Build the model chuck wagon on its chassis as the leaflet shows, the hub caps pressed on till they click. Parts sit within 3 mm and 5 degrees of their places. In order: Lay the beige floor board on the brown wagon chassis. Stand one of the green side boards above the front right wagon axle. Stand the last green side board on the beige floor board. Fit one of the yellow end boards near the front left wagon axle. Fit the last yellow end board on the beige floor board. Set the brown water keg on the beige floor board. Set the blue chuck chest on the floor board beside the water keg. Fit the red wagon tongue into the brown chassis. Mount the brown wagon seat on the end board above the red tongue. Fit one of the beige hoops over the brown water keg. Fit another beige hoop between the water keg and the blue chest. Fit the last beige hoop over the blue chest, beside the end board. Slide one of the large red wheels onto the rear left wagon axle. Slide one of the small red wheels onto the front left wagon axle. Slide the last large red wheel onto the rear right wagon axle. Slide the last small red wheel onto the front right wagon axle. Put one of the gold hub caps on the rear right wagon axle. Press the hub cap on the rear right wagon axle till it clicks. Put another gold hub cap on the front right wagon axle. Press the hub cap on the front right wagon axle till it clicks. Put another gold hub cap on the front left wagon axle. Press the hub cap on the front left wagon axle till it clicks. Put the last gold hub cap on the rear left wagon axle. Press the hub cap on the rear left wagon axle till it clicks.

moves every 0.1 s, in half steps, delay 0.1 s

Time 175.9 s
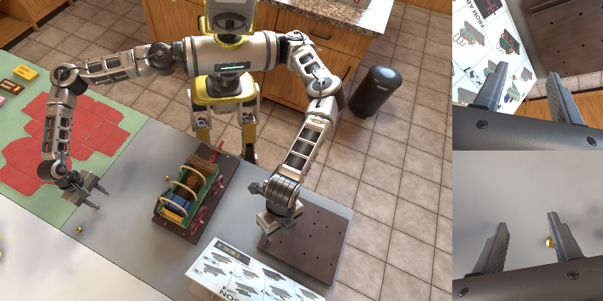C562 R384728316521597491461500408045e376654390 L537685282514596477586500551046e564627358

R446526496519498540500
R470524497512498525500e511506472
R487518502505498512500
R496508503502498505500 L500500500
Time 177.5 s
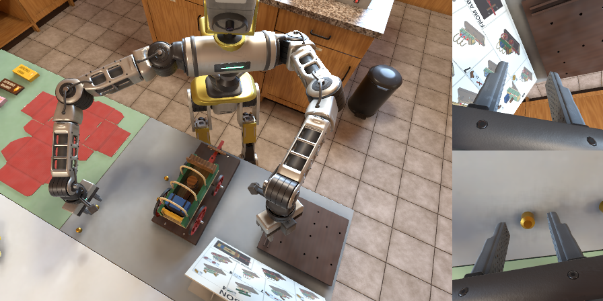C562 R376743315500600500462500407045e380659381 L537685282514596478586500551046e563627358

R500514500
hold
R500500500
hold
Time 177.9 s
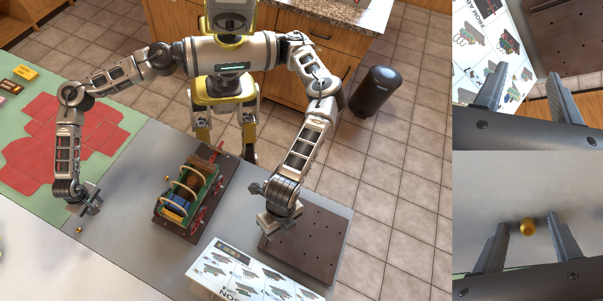C562 R376745315500600500462500407045e380660381 L537685282514596477586500551046e563627358

hold
hold
hold
R500500500500500500462
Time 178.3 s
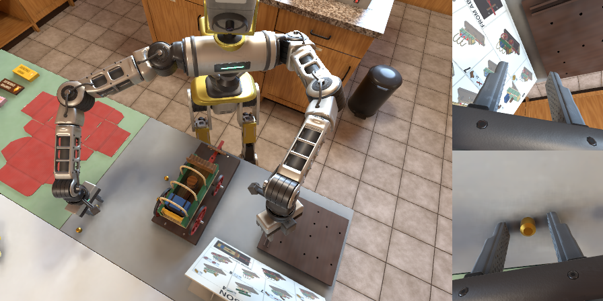C562 R376745315500600500462500407045e380660381 L537685282514596477586500551046e563627358

hold
hold
hold
R502498501
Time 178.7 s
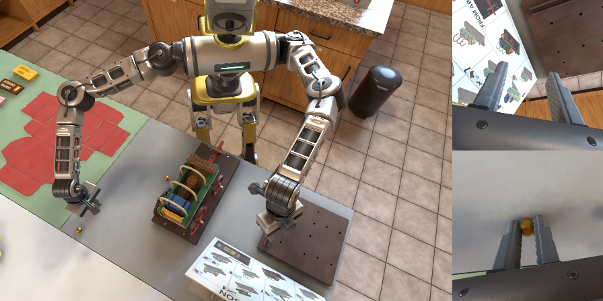C562 R376745315500600500462500407016e380660381 L537685282514596477586500551046e563627358

R504492502501502498500
R512482507502504492500
R531472519504508480500
R551468532506514467500
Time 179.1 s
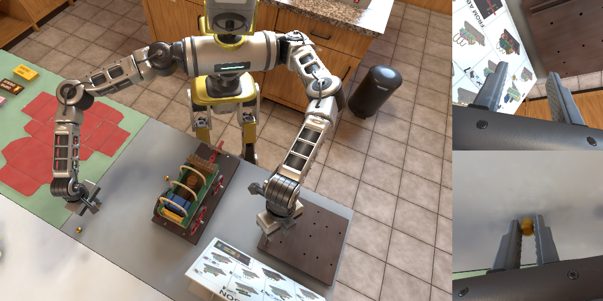C562 R380741317507600502459505409016e379658383 L537685282514596478586500551046e563627358

R572470544506520455500
R588474552505524448500
R596478554504524446500
R598482553501524444500
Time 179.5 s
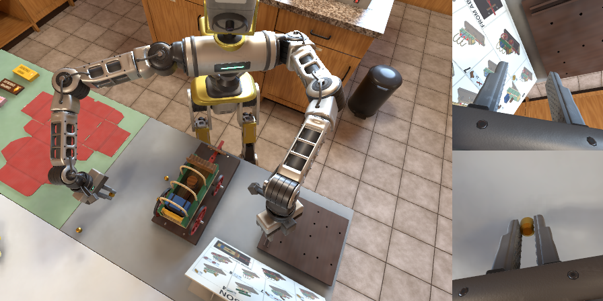C562 R398735328542591502450525417016e375654392 L537685282514596478586500551046e563627358

R598484553499524443500
R598484551497524442500
R597486548493524442500
R595486547489526444500
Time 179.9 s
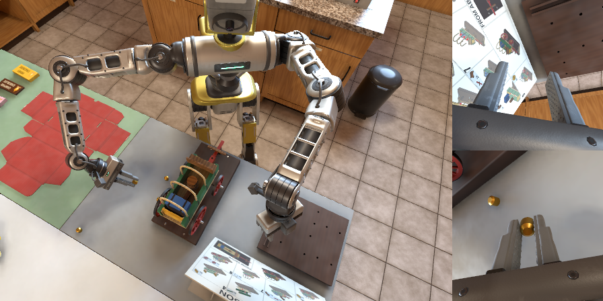C562 R419732339576564489451545425016e373649400 L537685282514597478586500551046e563627358

R593486546488526446500
R593486543486524447500
R593486539483524448500
R588486532484524450500
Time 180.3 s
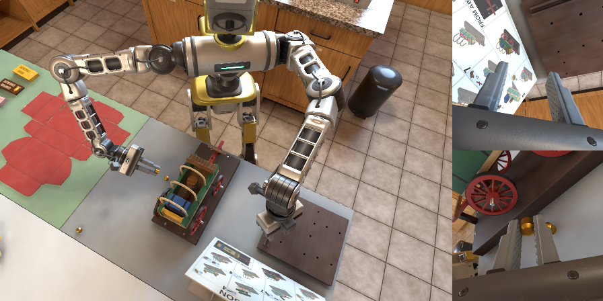C562 R440729349591527469459556429016e373652400 L537685282514596478586500551046e563627358

R579488518483522459500
R564490508487516470500
R543494501492510482500e512536474
R522498496495504493500e508518481
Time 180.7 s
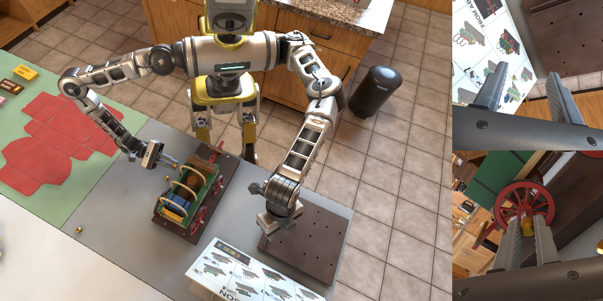C562 R454727352590502456463559428016e376662394 L537685282514596477586500551046e563627358

R509498496
hold
hold
hold
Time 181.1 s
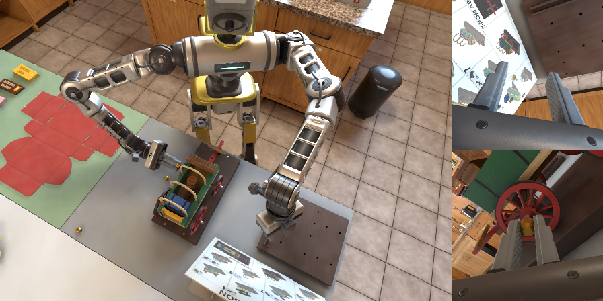C562 R455726352590501456464559428016e376662393 L537685282514596477586500551046e563627358

hold
hold
hold
hold
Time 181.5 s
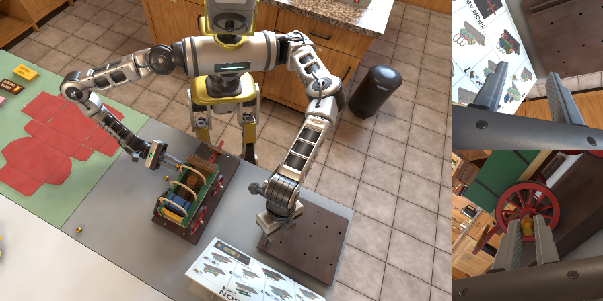C562 R455726352590501456464559428016e376662393 L537685282514596477586500551046e563627358

hold
R505500498
R509500496
R509500496
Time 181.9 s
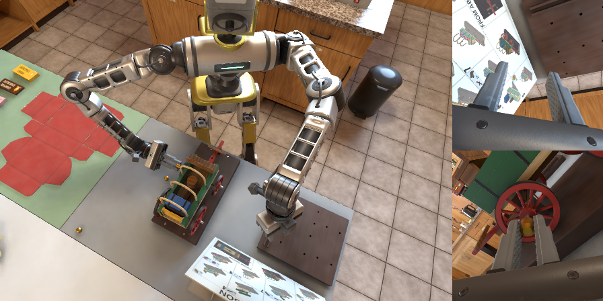C562 R456726351590501456464559428016e376663392 L537685282514596477586500551046e563627358

R509500496
R509500496
R507500495
R507500495
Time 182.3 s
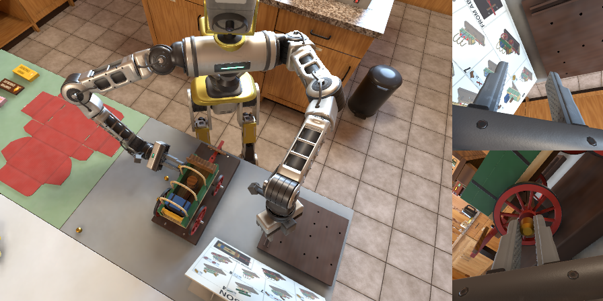C562 R458727350590501456464559428016e377664392 L537685282514596477586500551046e563627358

R506500497
hold
hold
hold
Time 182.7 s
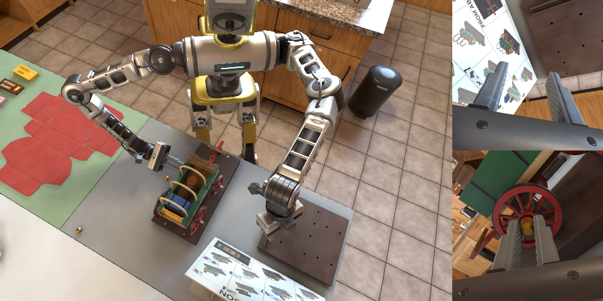C562 R459726350590501456464559428016e377664391 L537685282514596477586500551046e563627358

R501500498500500500511
R500500500
R492500502
R484500509
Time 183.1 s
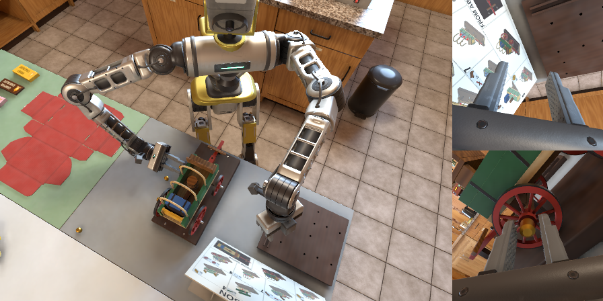C562 R458726350590501456464559428027e377664392 L537685282514596478586500551046e563627358

R480502512
R482500508
R490500506
hold
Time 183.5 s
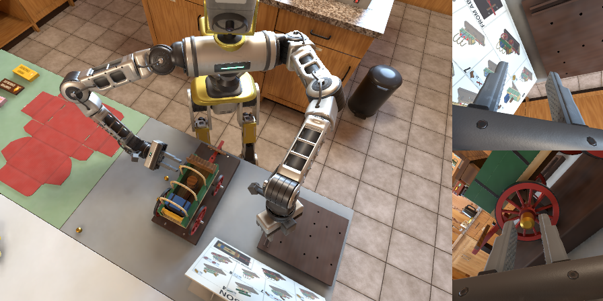C562 R454726352590501456464559428027e376662393 L537685282514596477586500551046e563627358

hold
R500500500500500500473
hold
hold
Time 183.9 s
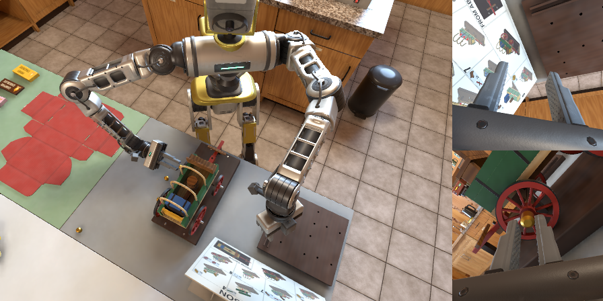C562 R454727352590501456464559428000e376662393 L537685282514596477586500551046e563627358

hold
hold
R504500497
R509500496
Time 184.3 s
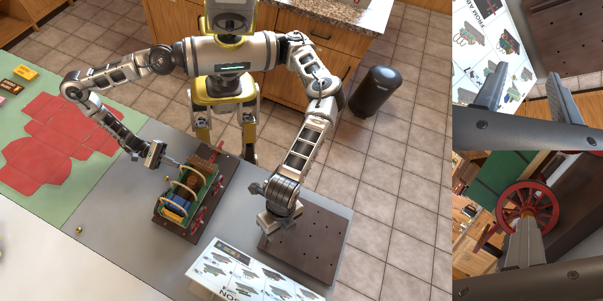C562 R455727352590501456464559428000e376662393 L537685282514596477586500551046e563627358

R513500493
R516500491
R523500487
R528500486
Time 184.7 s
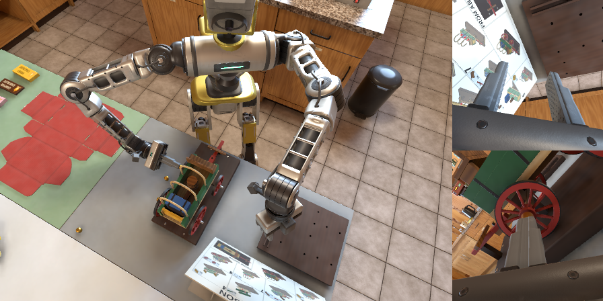C562 R455727352589501455463559428000e376663393 L536684282514596477586500551046e563627358

R528500486
hold
hold
hold
